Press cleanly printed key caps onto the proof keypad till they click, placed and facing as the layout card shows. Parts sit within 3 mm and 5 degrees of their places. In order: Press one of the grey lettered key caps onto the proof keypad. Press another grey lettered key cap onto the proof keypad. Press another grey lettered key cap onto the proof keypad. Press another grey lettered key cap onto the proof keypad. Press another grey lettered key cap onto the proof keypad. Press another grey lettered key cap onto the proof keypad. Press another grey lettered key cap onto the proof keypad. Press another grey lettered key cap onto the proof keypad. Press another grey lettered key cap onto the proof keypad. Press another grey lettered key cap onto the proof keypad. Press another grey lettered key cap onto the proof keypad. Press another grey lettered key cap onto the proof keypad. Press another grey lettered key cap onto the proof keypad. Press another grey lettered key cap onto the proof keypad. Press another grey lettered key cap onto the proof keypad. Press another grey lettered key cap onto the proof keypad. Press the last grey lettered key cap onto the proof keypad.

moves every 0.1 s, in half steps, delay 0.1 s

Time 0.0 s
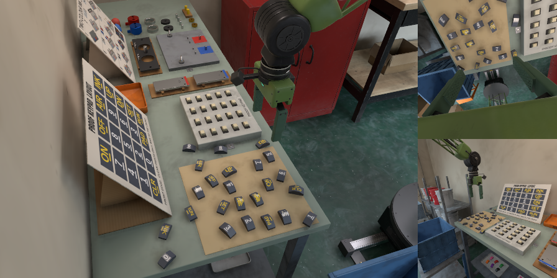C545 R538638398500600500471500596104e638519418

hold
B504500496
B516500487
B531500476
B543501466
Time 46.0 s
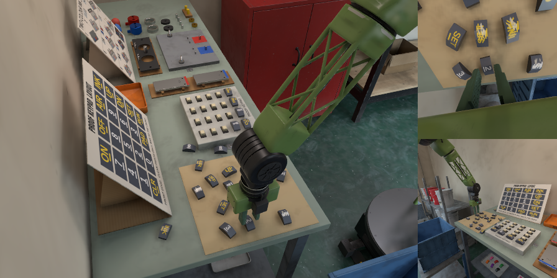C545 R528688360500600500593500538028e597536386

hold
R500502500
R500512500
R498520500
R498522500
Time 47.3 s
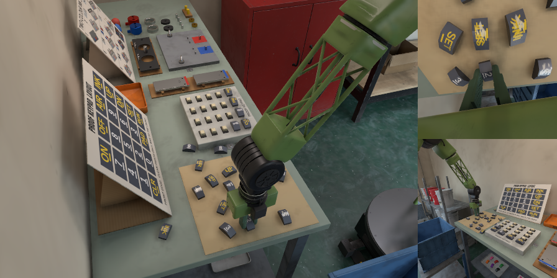C545 R528693360500600500592500538020e595540385

R496454538500466500500
R496446560500448500500
R495448574500436498500
R495458578500432498500
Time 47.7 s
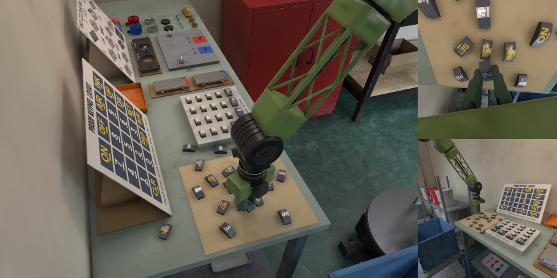C545 R527683370500600500577501564020e598533392

R493472578500432500500
R492482580502430500500
R492490580502430500500
R493496578500430500500
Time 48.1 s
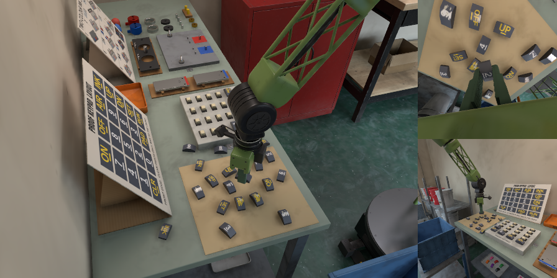C545 R526678387500600500534500594020e599527403

R492500580500430500500
R494500580500432500500
R495500578500432500500
R495500578502430500500
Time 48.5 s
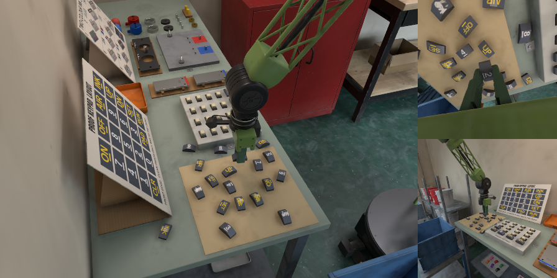C545 R524677405500600499482500598020e598525415

R493500578502430500500
R492500580500430500500
R494500580500430500500
R495500578500432500500
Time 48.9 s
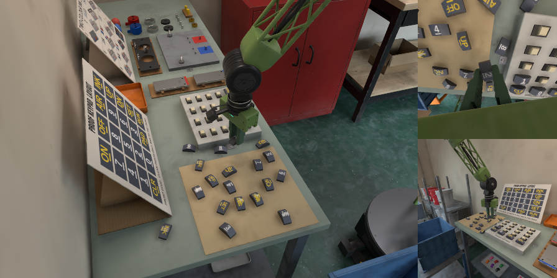C545 R523677422500600500434500575020e596525426

R493500578502432500500
R492502580502430500500
R494504580500430500500
R494506580500430500500
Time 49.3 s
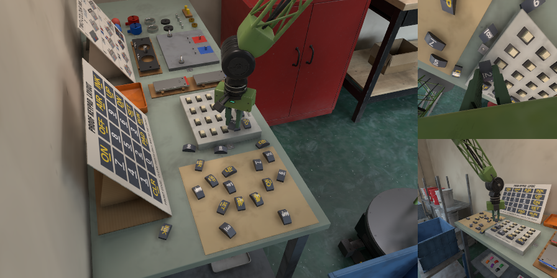C545 R521678439500600500405500532020e596525437

R493510578500430500500
R493512572500434500500
R495510558500450500500
R496506538502466500500
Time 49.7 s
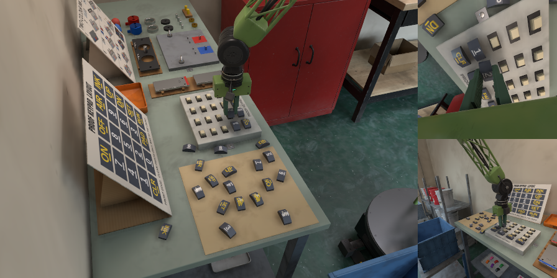C545 R520680456500600499402500482020e594528448

R498502520502482500500
hold
hold
hold
R500512500
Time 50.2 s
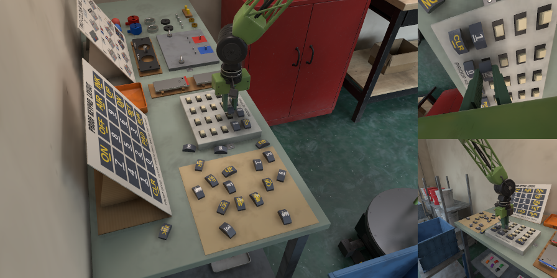C545 R520680459500600500404500471020e594529451

R500522500
R500524500
R500520500
R500518500
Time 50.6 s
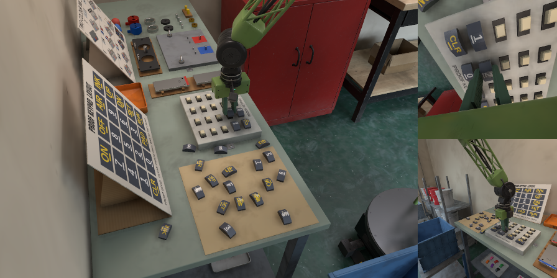C545 R520684459500600500404500471020e592531451

R500518500
R500514498
R500514498
R500506498
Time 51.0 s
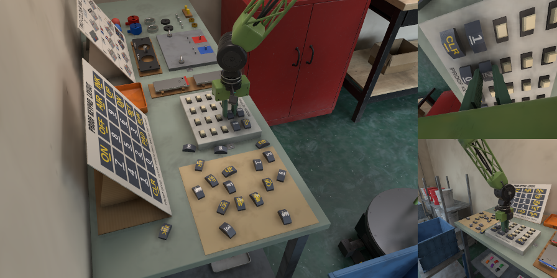C545 R520686459500600500404500471020e591532452

R500496500
R500494498
hold
hold
R500500500500500500500
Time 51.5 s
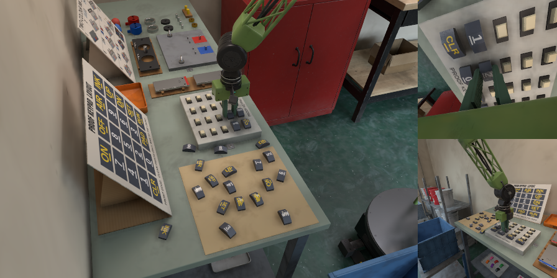C545 R520686459500600500404500471020e591532452

hold
hold
hold
R500500500500500500510
R500500500500500500506
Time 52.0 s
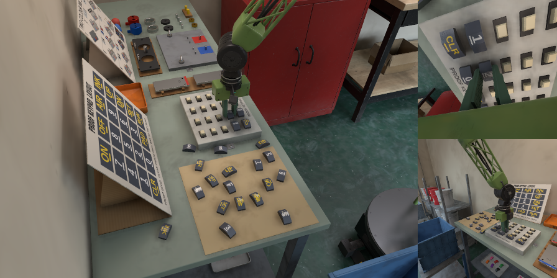C545 R520686459500600500404500471020e591532452

hold
hold
R500494500
R500478498
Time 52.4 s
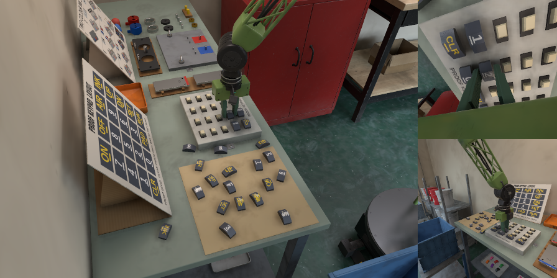C545 R520686459500600500404500471027e591532452

R500464498
R499462494500504500500
R498474480500514500500
R499488452500534498500
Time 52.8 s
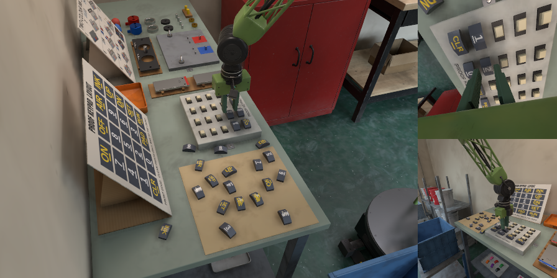C545 R520680459500600500404500473027e594528451

R497494427500552498500
R494498413500564500500
R497500409500566500500
R497500409500566500500
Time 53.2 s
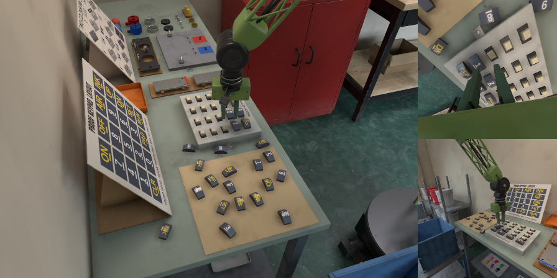C545 R519678445500600500400500508027e594527442

R495500409500568500500
R495500409500568500500
R497500407500566500500
R497500407498566500500
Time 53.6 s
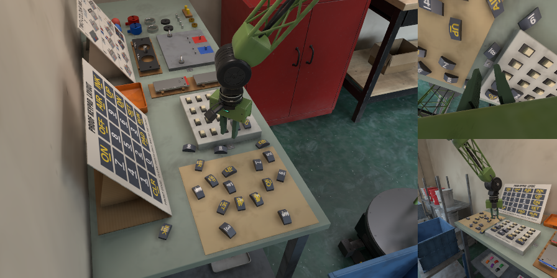C545 R518678425500600501417500556027e594528429

R495500409498568502500
R494502411500568502500
R495500407500568500500
R495502405500568500500
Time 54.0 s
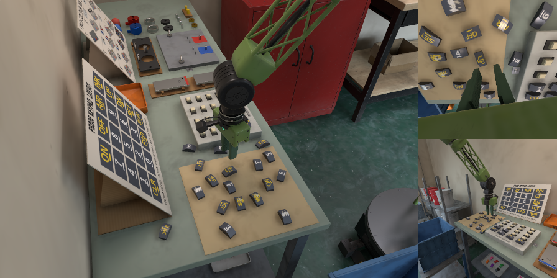C545 R517678405500600500455500589027e594529416

R495502407500568500500
R497508405498570500500
R495516405498570500500
R495524405500570500500
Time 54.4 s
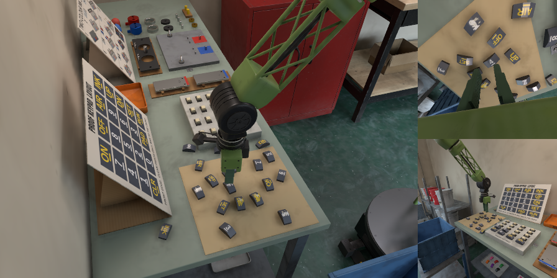C545 R516679384500600500506500600027e594533403

R495530405500570500500
R495534405500570500500
R496532419500558502500
R498524442500542502500
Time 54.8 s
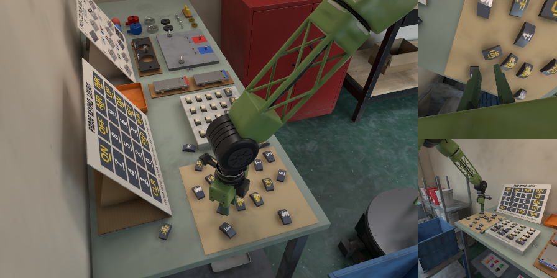C545 R515685363501600501556499583027e593541389

R499512470498524500500
R497504490
hold
R502498500500500502500
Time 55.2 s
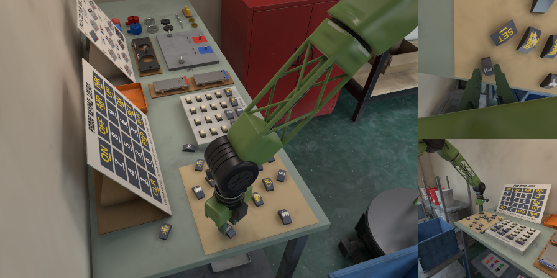C545 R514688355500600500572500570027e592545384

hold
R500500500500500500500
R500506500
R500514498
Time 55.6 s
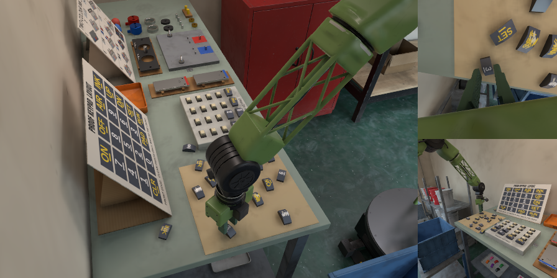C545 R514688355500600500572500569027e592545384

R500520498
R500522500
R500518500
R502510500500502500484
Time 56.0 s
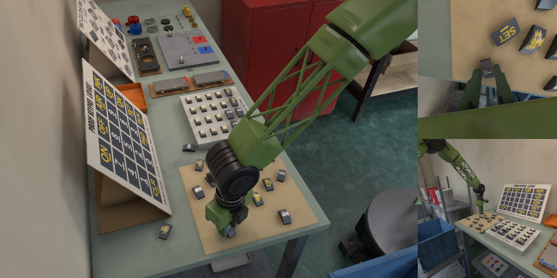C545 R514692354500600500572500570027e591547383

R502504500
R500502500500500500500
hold
hold
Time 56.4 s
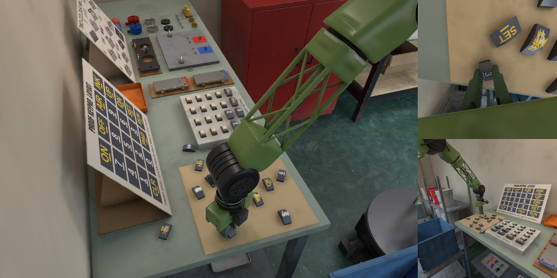C545 R515693355500600500572500569021e591548383

R499488512500492500500
R499466530500482500500
R500448558500464500500
R502440587500444500500
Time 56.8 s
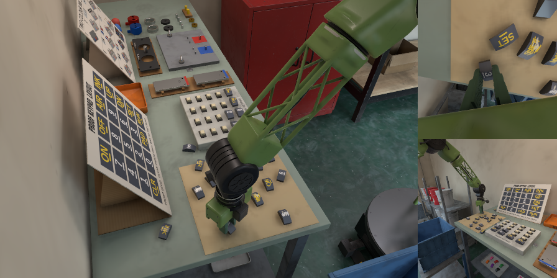C545 R514690357500600500568500574020e591545385

R502446603500434500500
R502460607500432498500
R500476606500432498500
R500488604500434500500
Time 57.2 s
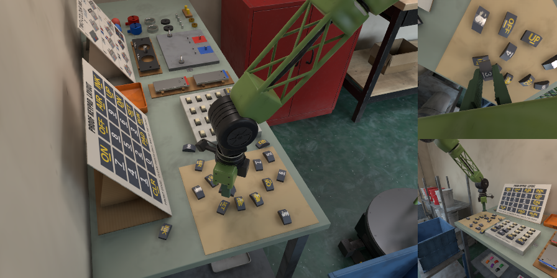C545 R515679378500600500527500596020e594534400

R500496602502434500500
R500502602502434500500
R500500602500434500500
R500498602500434500500
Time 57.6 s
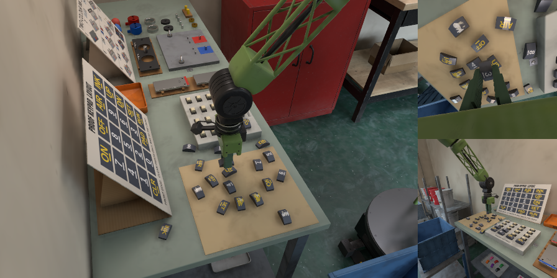C545 R515678401500600500477500597020e594531414

R500500600502434500500
R500502600502434500500
R500500602500434500500
R500500602500434500500
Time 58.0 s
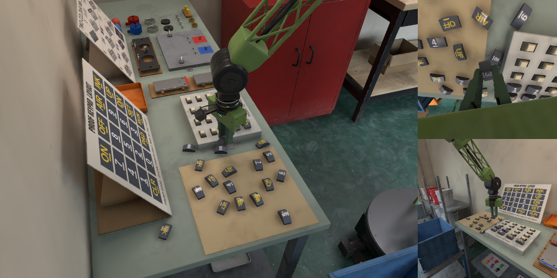C545 R515678423500600500433500574020e593529428

R500500602500434500500
R501502600502434500500
R500504602502434500500
R502506601500434500500
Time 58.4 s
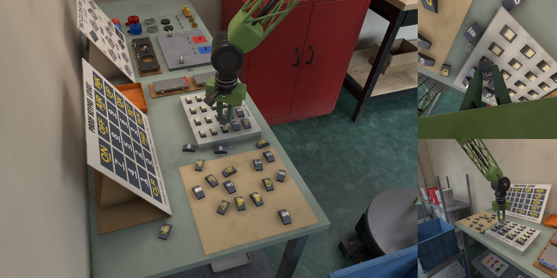C545 R515678446500600500405500533020e593529443

R502510603500434500500
R501512595500440500500
R499510570500454500500
R500504544502470500500
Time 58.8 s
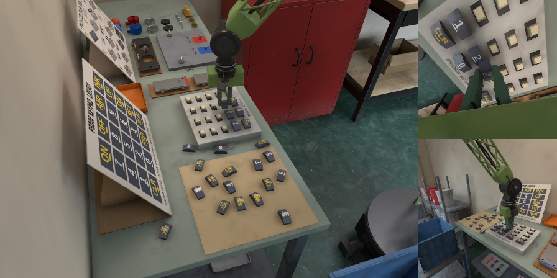C545 R516680468500600499401500485020e593531457

R500502520502486500500
hold
hold
hold
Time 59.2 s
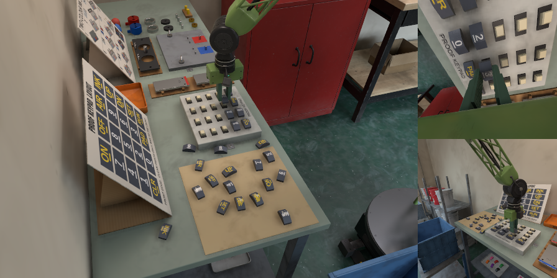C545 R516680474500600500404500471020e593532460

R500510500
R498518502
R498522502
R500520500
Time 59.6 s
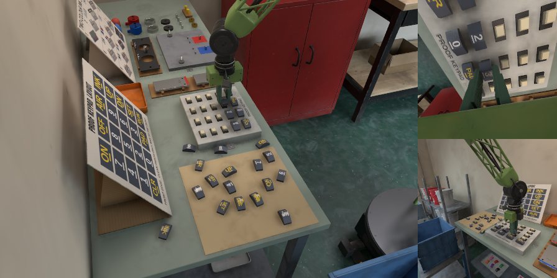C545 R515683474500600500404500471020e592533461

R500520498
R500518500
R500514500
R500516500
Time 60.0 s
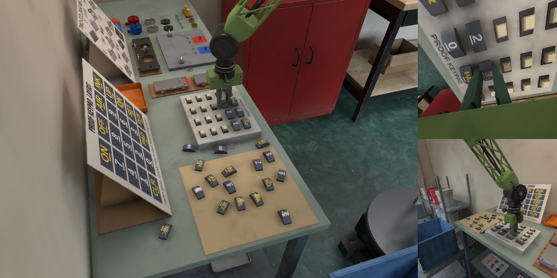C545 R515686474500600500404500471020e590536461

R500506500
R500496500
R500494498
hold
